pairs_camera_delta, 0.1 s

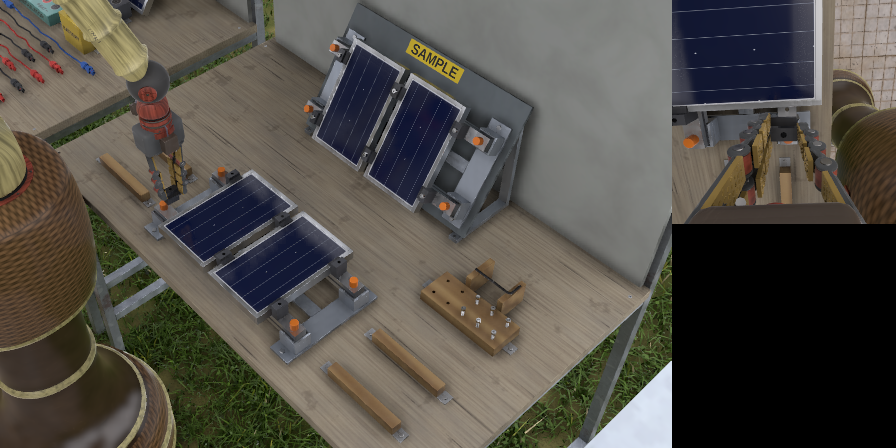R -353 -80 1900, 2 69 72, -74 49 -45, 29. Base. Camera 1475, 0 -69 -73

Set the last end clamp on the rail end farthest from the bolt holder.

position x=+0 y=+15 z=+3 rotation rx=-0.9 ry=-0.1 rz=+0.4 grip=-29 | base forward=+0 left=+0 turn_left=+0.0
